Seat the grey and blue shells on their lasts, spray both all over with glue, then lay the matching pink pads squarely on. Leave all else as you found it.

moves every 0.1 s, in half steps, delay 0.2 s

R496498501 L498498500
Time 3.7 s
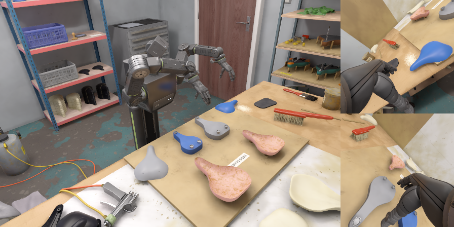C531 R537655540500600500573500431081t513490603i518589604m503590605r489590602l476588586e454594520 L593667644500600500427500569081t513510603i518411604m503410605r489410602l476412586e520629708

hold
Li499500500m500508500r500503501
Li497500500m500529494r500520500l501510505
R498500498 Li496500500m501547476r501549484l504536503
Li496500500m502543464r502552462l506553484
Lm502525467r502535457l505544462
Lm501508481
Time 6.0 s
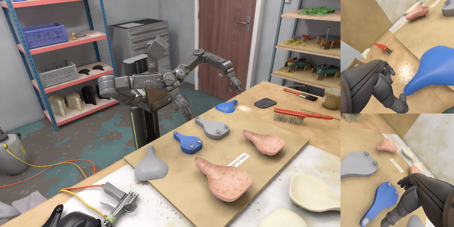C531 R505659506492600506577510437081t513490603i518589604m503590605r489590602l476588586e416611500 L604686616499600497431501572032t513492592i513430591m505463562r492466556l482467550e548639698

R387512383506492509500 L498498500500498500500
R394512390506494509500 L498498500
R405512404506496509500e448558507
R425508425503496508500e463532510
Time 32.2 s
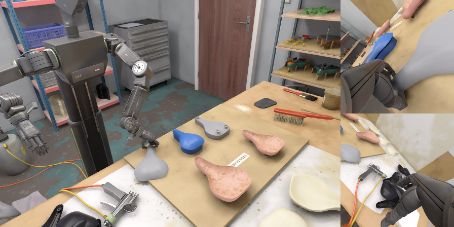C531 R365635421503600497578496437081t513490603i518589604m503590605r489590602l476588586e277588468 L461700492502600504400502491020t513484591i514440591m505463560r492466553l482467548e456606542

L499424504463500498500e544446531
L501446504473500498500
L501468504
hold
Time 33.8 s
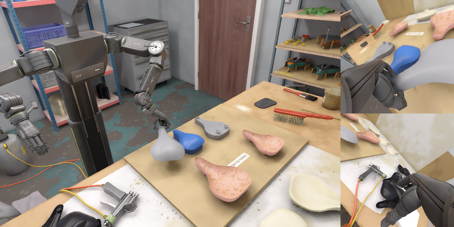C531 R365635422503600497578496437081t513490603i518589604m503590605r489590602l476588586e277588468 L480677504497596472404490474020t513484591i514441592m505463559r492466553l482466548e477588565

L626492611498468500500e518498598
L622502613501468494500e511514587
L618510614502468488500
L613520619505468479500
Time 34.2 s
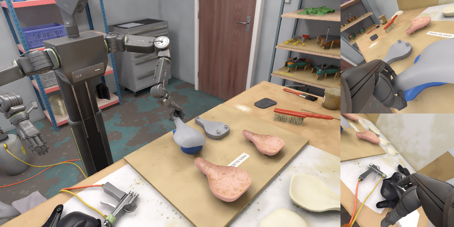C531 R365635422503600497578496437081t513490603i518589604m503590605r489590602l476588586e277589468 L501674520499595470411485457020t513484591i514441592m505463559r492466553l482466548e482587584

L607526618504470475500
L598530613506472473500e495536543
L588530603506474473500
L569526584504480477500
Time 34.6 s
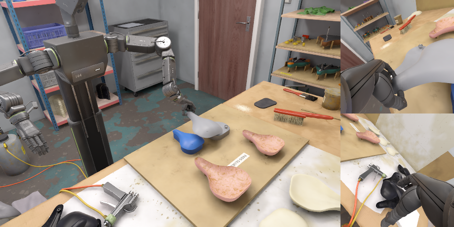C531 R365635422503600497578496437081t513490603i518589604m503590605r489590602l476588586e277588468 L520678539513595473418495442020t513484591i514441592m505463559r492466553l482466548e483590596

L549518561503486481500
L526510536502492488500
hold
hold
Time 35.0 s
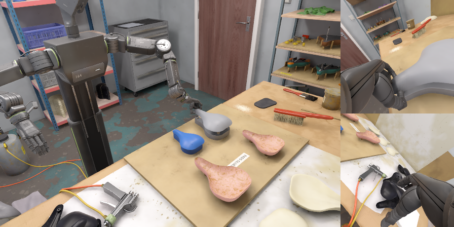C531 R365635422503600497578496437081t513490603i518589604m503590605r489590602l476588586e277589468 L532682552527594478425506434020t513484591i514441592m505463559r492466553l482466548e482595601

L498500502
hold
hold
hold
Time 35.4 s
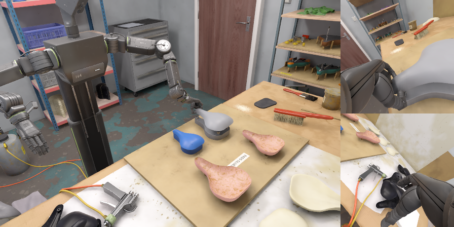C531 R365635422503600497578496437081t513490603i518589604m503590605r489590602l476588586e277589468 L533682553529593479426507433020t513484591i514441592m505463559r492466553l482466548e482596601

hold
L498498498
hold
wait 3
L496506503496500499500
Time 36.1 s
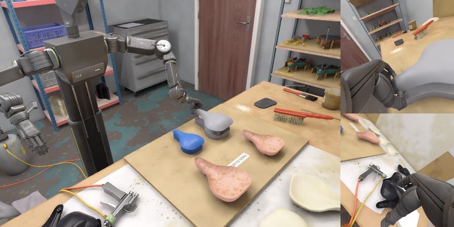C531 R365635422503600497578496437081t513490603i518589604m503590605r489590602l476588586e277589468 L532682552529593479426508433020t513484591i514441592m505463559r492466553l482466548e482596600

L494516503494500501500t502495498
L495530505490500502500e493526507
L495542505490502502500e491534506
L495544505490502502500e490536504
L497540505e491532497
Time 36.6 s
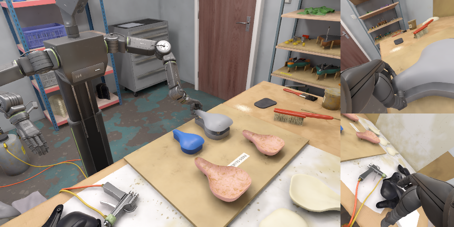C531 R365635422503600497578496437081t513490603i518589604m503590605r489590602l476588586e277589468 L532685552528593476426506433019t513484591i514441592m505463559r492466553l482466548e481597601

L496528503e492528499
L498516502e494522499
L498508502
hold
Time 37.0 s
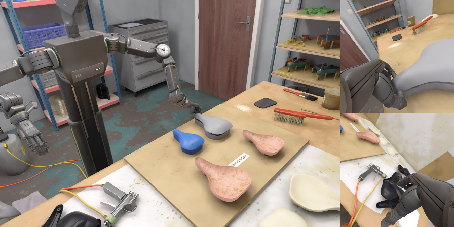C531 R365635422503600497578496437081t513490603i518589604m503590605r489590602l476588586e277588468 L532691553527592473425502433019t513484591i514440593m505463559r492466553l482466548e480602601

hold
hold
Lt501497499i501504498
Lt500499500i500502500
Lt500501500i500499500
